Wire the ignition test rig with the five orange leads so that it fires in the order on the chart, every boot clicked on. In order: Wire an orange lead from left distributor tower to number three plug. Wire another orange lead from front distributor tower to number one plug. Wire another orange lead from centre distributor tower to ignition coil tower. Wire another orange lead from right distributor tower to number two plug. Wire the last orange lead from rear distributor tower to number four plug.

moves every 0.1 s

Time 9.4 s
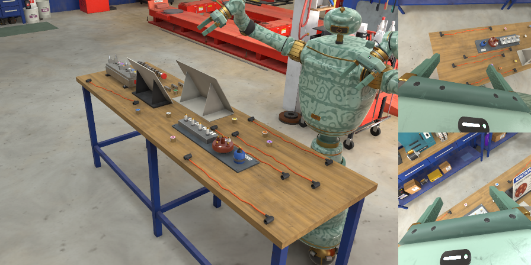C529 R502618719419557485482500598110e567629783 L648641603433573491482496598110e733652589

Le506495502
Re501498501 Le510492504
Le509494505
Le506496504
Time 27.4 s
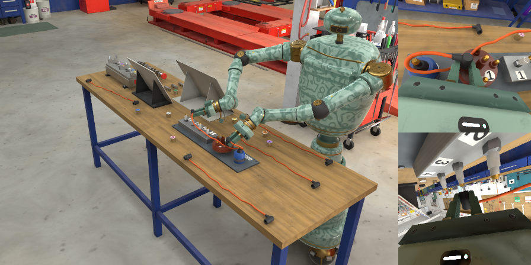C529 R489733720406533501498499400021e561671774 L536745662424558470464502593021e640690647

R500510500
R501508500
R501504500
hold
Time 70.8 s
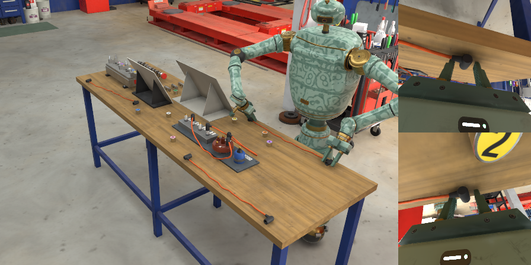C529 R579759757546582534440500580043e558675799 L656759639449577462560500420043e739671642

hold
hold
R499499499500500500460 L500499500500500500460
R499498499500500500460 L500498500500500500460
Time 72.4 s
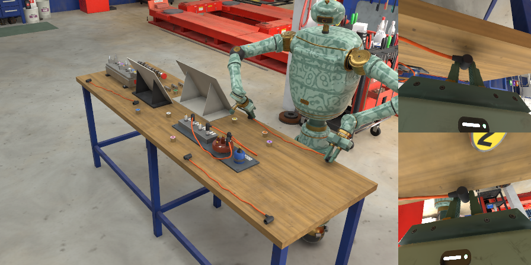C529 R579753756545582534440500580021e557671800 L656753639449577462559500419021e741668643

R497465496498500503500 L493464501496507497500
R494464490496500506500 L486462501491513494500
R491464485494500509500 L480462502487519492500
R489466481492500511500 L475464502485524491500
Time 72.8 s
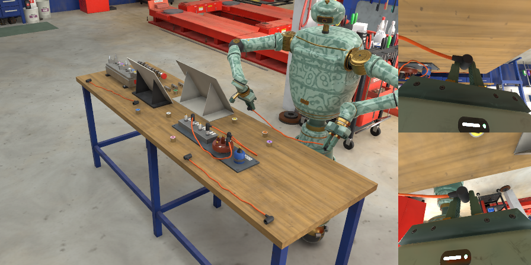C529 R577740753539587529440500580021e555661803 L651739639448576462546488412021e742664643

R488469479491500512500 L471466503483526490500
R487473477490500513500e500478499 L469469504482527490500
R485476475490500513500 L468473504482527490500
R485478474490500512500 L467477504481526490500e473502489
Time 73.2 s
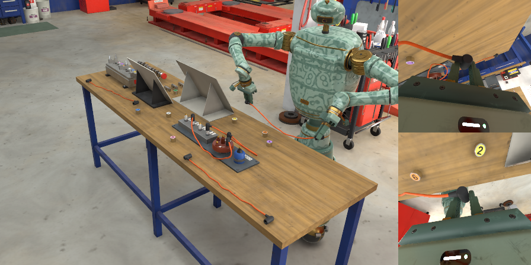C529 R570725742519597515440500580021e555651803 L637724641444575465499457410021e735665640

R485481473490500512500 L466479505481525490500
R484484472490500513500 L464481506481526490500
R483486472491500513500 L463484505481526491500
R484488470490500513500 L462488505480525491500
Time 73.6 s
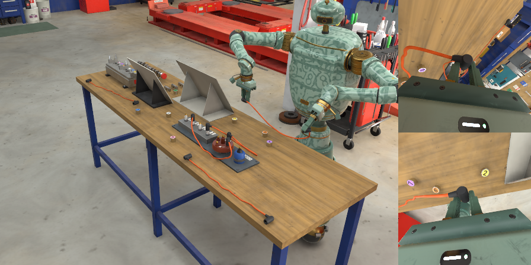C529 R563718729500600501440500580021e556647800 L621716643441573466459436435021e721665635

R484492470490500513500 L461491505480525491500
R483495470490500513500 L461494505480525491500
R482497470490500513500 L461496506480525491500
R483498470490500513500e502502487 L462498505479525492500e464495501
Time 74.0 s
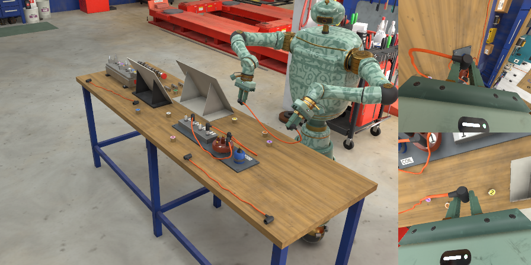C529 R555715716481597486440500580021e556648794 L603713645438571467432430478021e704665634

R483498471489500513500 L462499505479525492500
R484498471489500513500 L463498505479525492500
R484499472490500513500 L465499505478525492500
R485499474490500514500 L467499504478524492500
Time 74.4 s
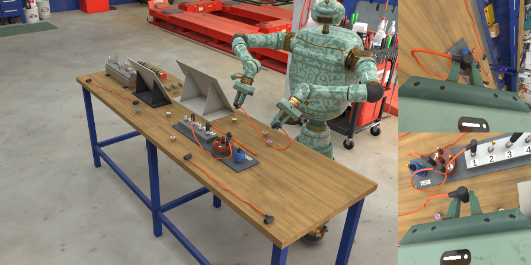C529 R548714703463589472440500580021e558650788 L586713647435569469424441528021e689663635

R486499475490500514500 L468500504478524492500
R487500477490500513500 L470500504478524492500
R487501479490500513500 L472503504477524492500
R488505481490500513500 L475507504477523493500
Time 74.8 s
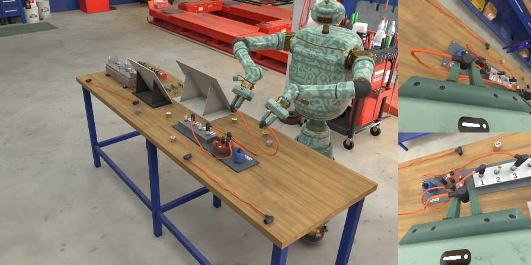C529 R542714692446575461440499580021e559655783 L573714648432567470437468571021e676660639

R490510482490500513500 L478512503478522493500
R492517486491500511500 L483520502482519494500
R495523491493499508500 L488527501486515496500
R498525496496499505500 L495529501491509497500
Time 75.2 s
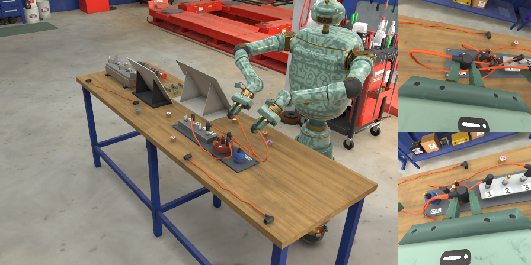C529 R538720686436560452440500580021e561664779 L564722649429565472459496591021e668662643

R500522499498500503500 L500526501496504499500
R501515501 L501516500
R500507501 L501507500500500500500
hold
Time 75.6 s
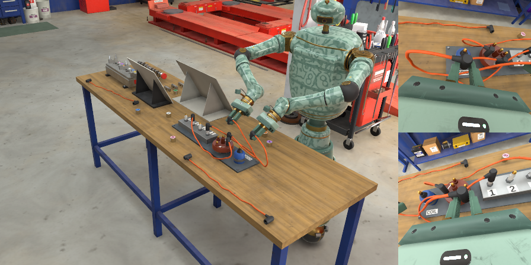C529 R538727685434557451440500580021e562669778 L564730649429565472463499593021e667667644

hold
hold
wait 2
L498500500
L495501498499501500500
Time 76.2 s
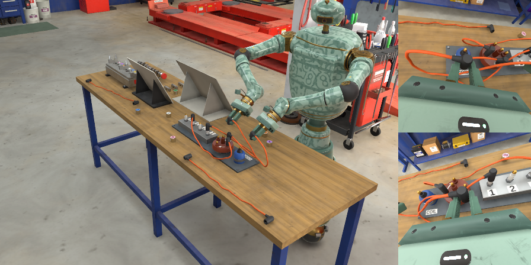C529 R538727685434557451440500580021e562669778 L563730649429565472463499593021e667667644

L490503496
L485504494
L483505493
L482505493
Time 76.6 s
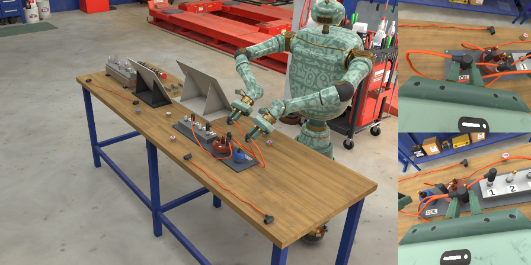C529 R538727685434557451440500580021e562669778 L558732647429565472463500593021e662668648

L482504493499500501500
L484504493
L488506495
L493508497
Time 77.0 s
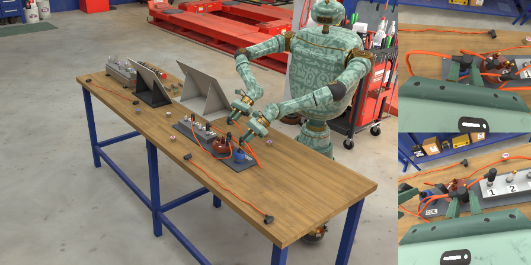C529 R538727685434557451440500580021e562669778 L550735644429564472464500593021e656670653

L498510499
L500511500
L500510501
L501510500
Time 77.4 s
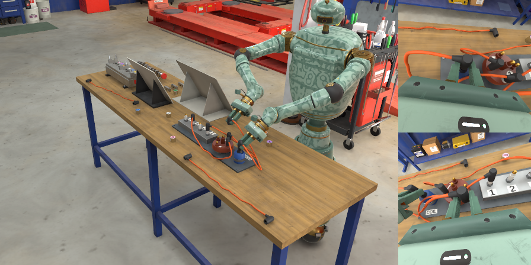C529 R538727685434557451440500580021e562669778 L549739644428564472464500593021e654673655

L502511500
L502513500
L502514500
L502511500
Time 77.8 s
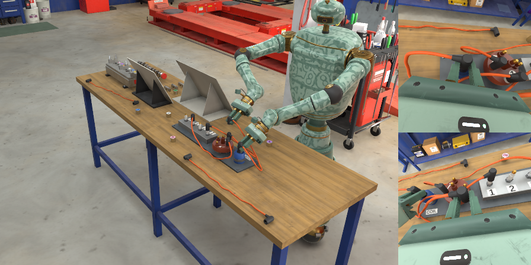C529 R538727685434557451440500580021e562669778 L549741644427562471464500593021e654675656

L502511500
hold
hold
L501507500
L501503500
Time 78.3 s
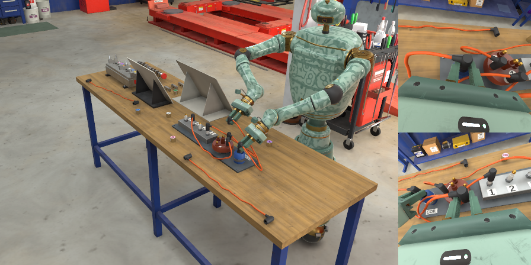C529 R538727685434557451440500580021e562669778 L549741644427563471464500593021e654675656

L501500501
L501498501
hold
hold
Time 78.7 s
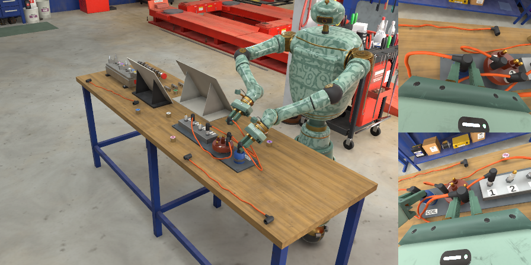C529 R538727685434557451440500580021e562669778 L549741644429564472464500593021e654674655

L501499500500500500513
hold
hold
L502499501
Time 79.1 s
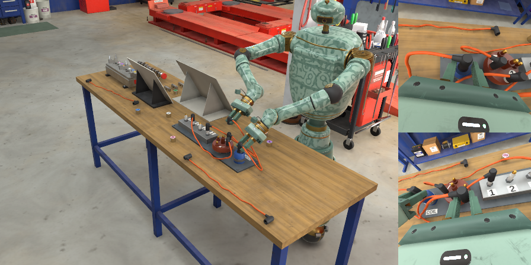C529 R538727685434557451440500580021e562669778 L549741644429564472464500593034e654674655

L506495503
L510491504
R501499500 L514486506
R502498499 L516482507
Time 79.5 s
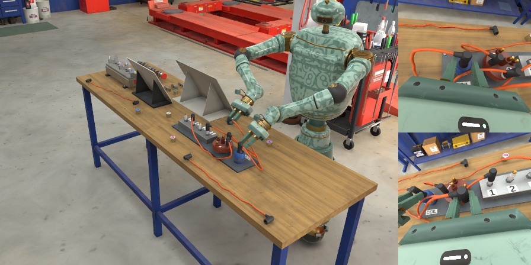C529 R538727685434557451440500580021e562669778 L553738645428564472463500593034e658672651

R505494495 L518477507e515482485
R508492491 L519473506
R510495488 L524471504500500500500
R511499486 L530471501
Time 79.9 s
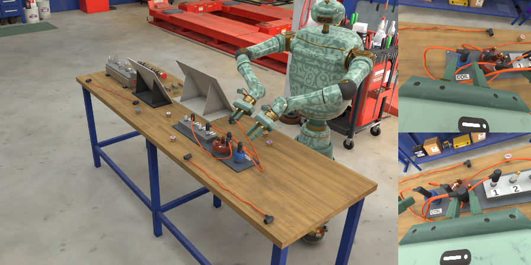C529 R541725681434557451440500580021e563668775 L562726648428564471463501593034e667664644

R510503488 L535474499500499500500
R508505492e505501490 L539477498
R505504496 L542480497500499500500
L544484497500499500500
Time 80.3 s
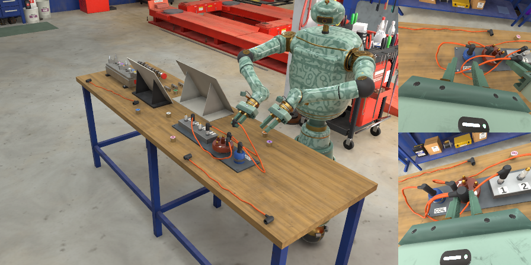C529 R544727677434557451440500580021e566669770 L579716647428563470462501593034e683658637

R501500500 L545489497500499500500
L547493497500499500500
L549497496500499501500
L549501496
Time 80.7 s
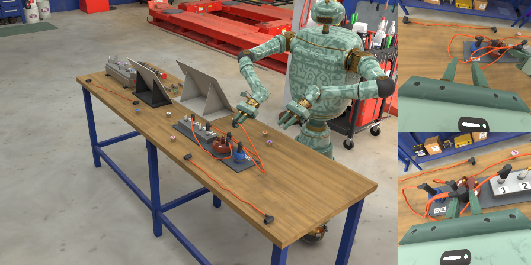C529 R544727677434557451440500580021e566669770 L600712645428562469461500592034e703657633

L548506496500499500500
L545509496499498500500
L538511497
L530511498
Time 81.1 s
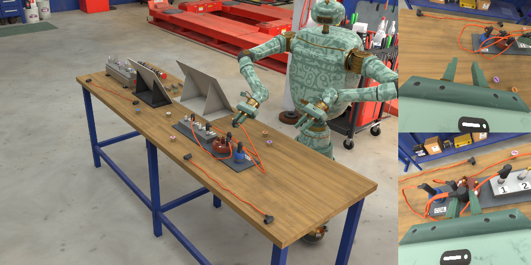C529 R544727677434557451440500580021e566669770 L619715643428561467459501591034e722659635

L518507499
L508503500
hold
hold
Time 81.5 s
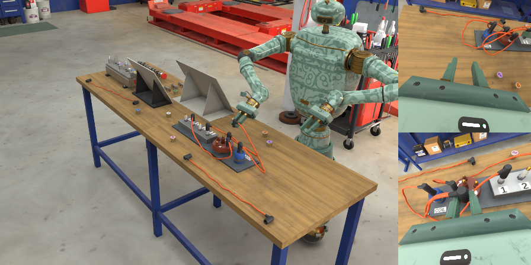C529 R544727677434557451440500580021e566669770 L624717643428561467459501591034e728660637

hold
R498500498
R494501496
R490502493
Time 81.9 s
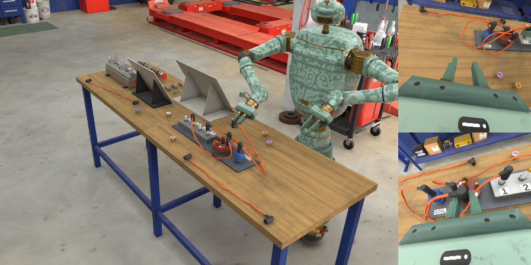C529 R542728676434557451440500580021e566669770 L624717643428562467459501591034e728660637

R486503489
R484504487
R483504488
R483504488500499500500
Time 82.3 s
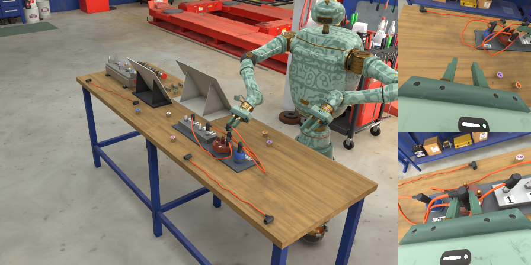C529 R535730670434557451440499580021e569671765 L624717643428562467459501591034e728660637

R484504488
R487505490500500500500
R490507492
R495509496
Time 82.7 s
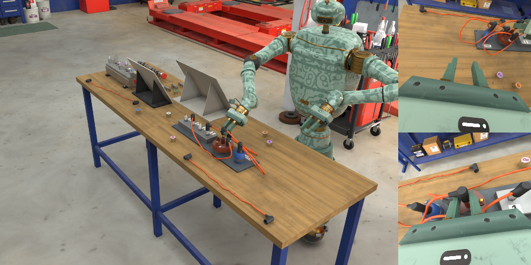C529 R529732666434558451440499580021e574673760 L624717643428562467459501591034e728660637

R499511499
R500511500
R500511501
R500515500
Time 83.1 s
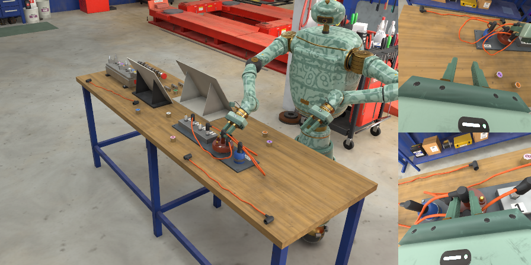C529 R529736666434557451440499580021e576676759 L624717643428561467459501591034e728660637

R500514499
R499514499
R499512499
hold
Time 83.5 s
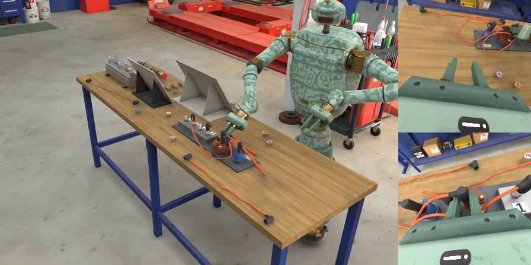C529 R529737666433555450440499580021e577678758 L624717644428561467459501591034e728660637

hold
R500507500 L498501498
R501503501
R501500500
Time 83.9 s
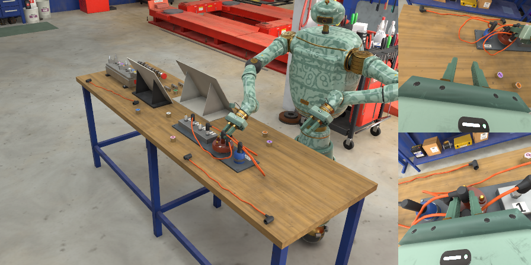C529 R529737666434556451440499580021e576677759 L623717643428562467459501591034e728660637

R501498500
hold
hold
hold
R501499500500500500513 L500499501501499501509
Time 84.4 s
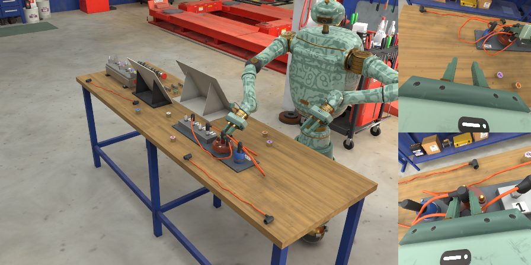C529 R529737666434557451440499580021e576677759 L623717643428562467459501591034e728660637

L499499500503497502500
R501500502 L497497499508492504500
R502499503 L494495499513487506500
R506495505 L491494500518482509500
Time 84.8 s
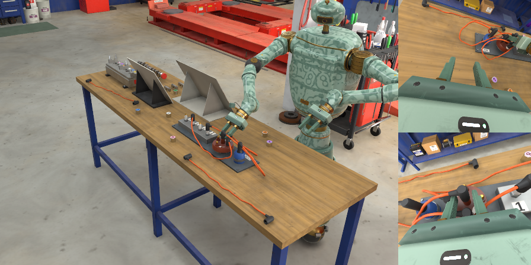C529 R530737667434557451440499580034e575677760 L622716643429561466449487585043e726660636

R510490508 L490493501521479511500
R513485511e487486512 L492493502522478512500e489500497
R516480512 L492494504523478513500
R517474513498501497500 L492495504523478513500
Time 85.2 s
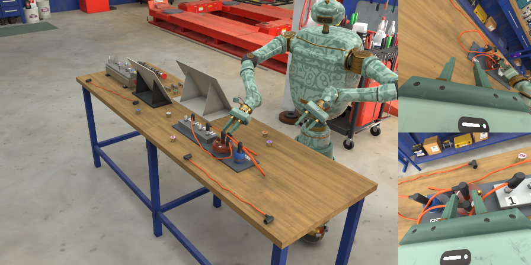C529 R536731671434557451439499580034e570671765 L618713643429561463431452554043e721661635

R517472515494504494500 L493497505522478513500
R516474516488508488500 L493498506522477513500
R515479517482511483500 L494499507522478513500
R514484518479513479500 L494500507522478514500
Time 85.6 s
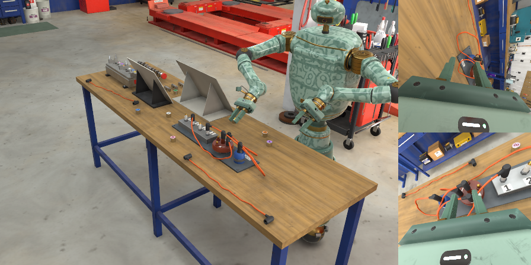C529 R542721677438559448447518583034e563668776 L615712645431560460431429514043e716664634

R515488518478514477500 L494502507522478514500
R515491518478515475500 L494503508522478514500
R515493518478515474500 L495504509522478514500e487511501
R515496518479515474500 L496506510521478515500e487512501
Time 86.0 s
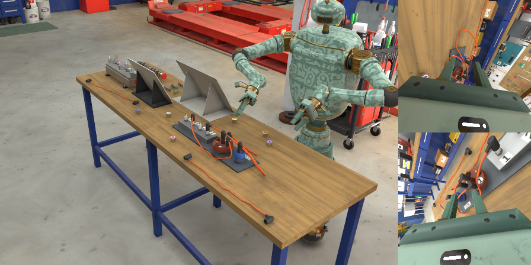C529 R549716686449560439485564576034e559672789 L612714649432560457454420461043e711669635

R515498518481515473500 L497507511521478515500
R515500518482515472500e499514527 L498508511522478515500
R515501518482515473500e501514526 L498509511521479516500
R516504518483515472500 L499511512521478516500
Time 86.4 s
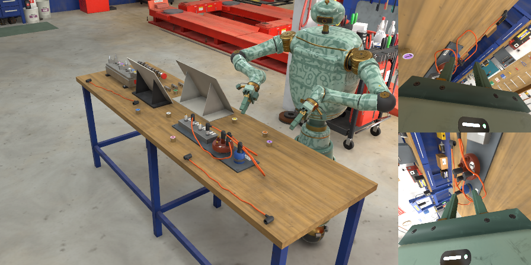C529 R556715694459561432530579553034e559679801 L611717654433559454491433427043e706677636

R516506518485515471500 L501511512521478516500
R516508518486515471500 L503511513520479516500
R516510518486515470500 L505512514521479516500
R515512518487514470500 L509510515521479517500
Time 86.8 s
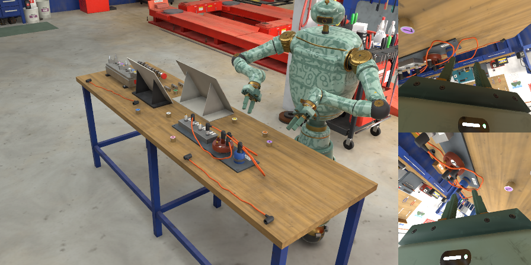C529 R562718701469561427569568527034e562687813 L612722659435558452527458413043e704688640

R515514518488514470500 L514508517519479516500
R516517518490514469500 L516505515517482514500e506519511
R515518518491514469500 L515503513514486512500e507513509
R513518516492512473500 L510501508508491508500
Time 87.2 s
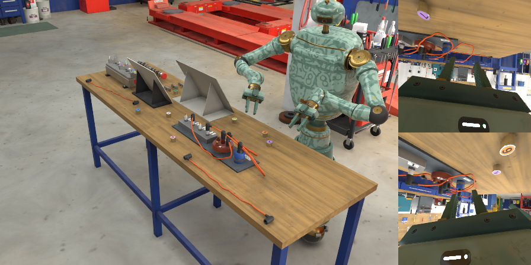C529 R569726710482559421597524496034e567694825 L618725666436558449560496420043e707696645

R512516513494510478500 L505501504504495503500
R507510508496506486500 L502500501501498501500
R503505503498502493500
R501502501
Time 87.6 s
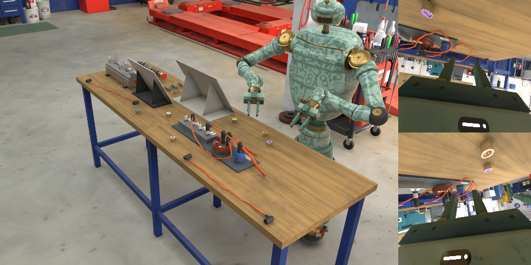C529 R573731714488557419599500486034e571698830 L619725667436557448563500423043e708698646

hold
R501500500500500500500
hold
hold
B499502500
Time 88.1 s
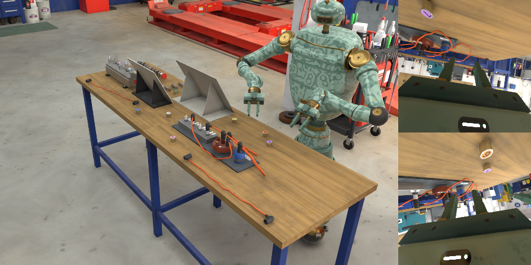C529 R573732714489557419599499486034e571698830 L619725667436557448563500423043e708698646

B499506500
R501499500 B499511500
B498515500
B497519500
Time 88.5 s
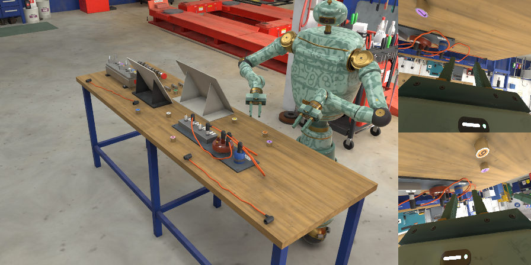C529 R576732711489557419599499486034e574698827 L623725663437557448563500423043e711698643

B496524500
B495528500
B495532499
B495535499
